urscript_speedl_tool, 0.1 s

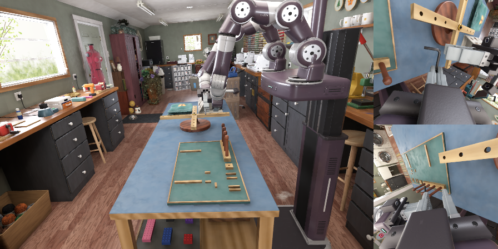R 85 310 1108, -4 71 -71, 6 71 70, 32. L 129 305 1060, 1 72 69, 8 -69 72, 5. Base. Camera 484, -3 34 94, 100 7 0

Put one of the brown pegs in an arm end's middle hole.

speedl(in_tool([-0.115, -0.134, 0.030, -0.90, 0.16, -0.28]), a=5) # right
rq_move(167) # right
speedl(in_tool([0.087, -0.191, -0.177, 0.59, 0.28, 1.03]), a=5) # left
rq_move(255) # left
set_base([0.000, 0.000, 0.00])
